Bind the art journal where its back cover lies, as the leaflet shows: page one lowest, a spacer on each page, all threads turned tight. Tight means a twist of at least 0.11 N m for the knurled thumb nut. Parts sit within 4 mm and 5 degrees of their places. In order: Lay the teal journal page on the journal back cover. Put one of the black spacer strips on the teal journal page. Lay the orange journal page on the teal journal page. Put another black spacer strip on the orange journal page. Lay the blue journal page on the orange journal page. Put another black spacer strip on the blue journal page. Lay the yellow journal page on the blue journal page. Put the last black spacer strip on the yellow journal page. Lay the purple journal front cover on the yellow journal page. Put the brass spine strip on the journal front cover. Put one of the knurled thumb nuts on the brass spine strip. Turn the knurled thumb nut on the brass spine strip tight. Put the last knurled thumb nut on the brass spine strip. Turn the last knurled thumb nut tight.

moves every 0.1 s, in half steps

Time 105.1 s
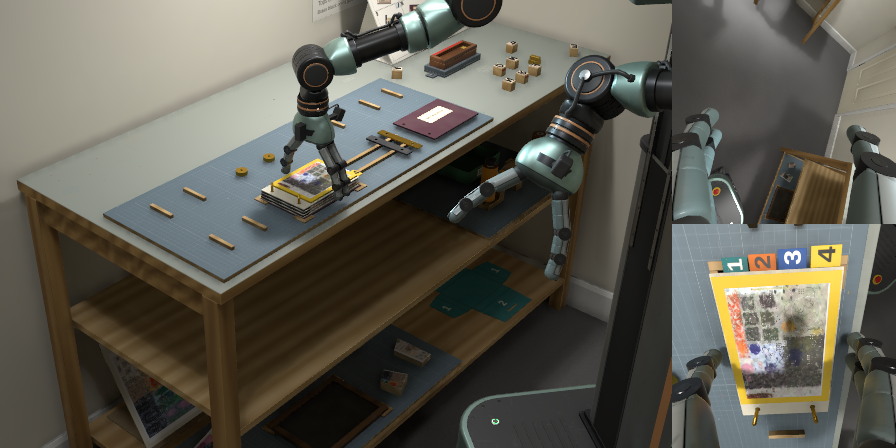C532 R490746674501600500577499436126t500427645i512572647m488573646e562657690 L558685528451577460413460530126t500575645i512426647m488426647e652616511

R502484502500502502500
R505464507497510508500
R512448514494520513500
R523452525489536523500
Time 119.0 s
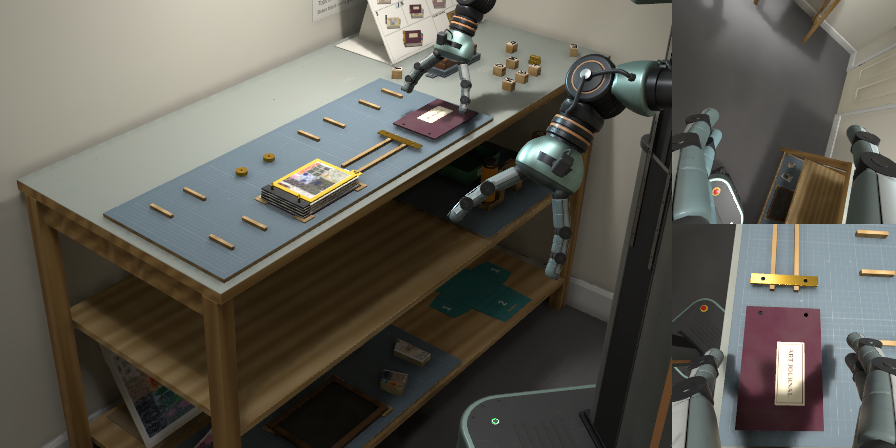C532 R556737753465584460419495559126t500427646i512572647m488573646e622623773 L559685528451577460413460530126t500575645i512426647m488426647e652616511

R504504503
R502500500500500500500
hold
hold
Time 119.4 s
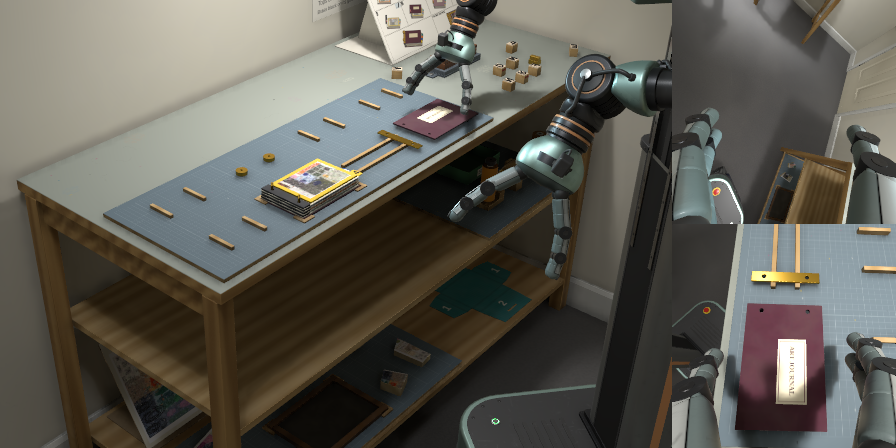C532 R557738753465584458419495559126t500427646i512572647m488573646e623624772 L559685528451577460413460530126t500575645i512426647m488426647e652616511

R500498500
hold
R500498498
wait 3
R500518500
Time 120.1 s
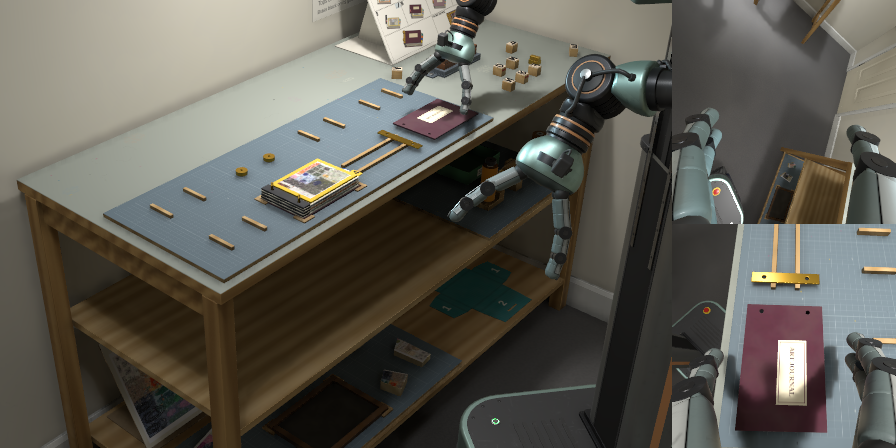C532 R557738753465584458419495559126t500427646i512572647m488573646e623624772 L559685528451577460413460530126t500575645i512426647m488426647e652616511

R500538498
R501546496
R502542498
R502532498
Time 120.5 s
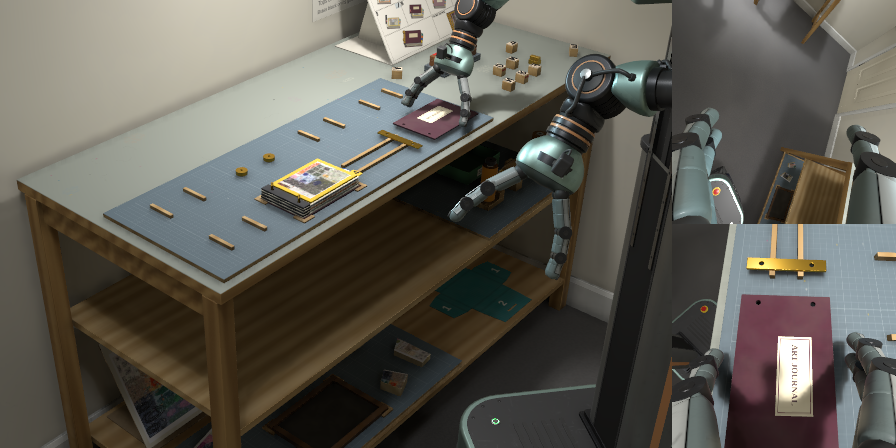C532 R557746753465584458419495559126t500427646i512572647m488573646e625635765 L559685528451577460413460530126t500575645i512426647m488426647e652616511

R500518498
R500508500
hold
hold
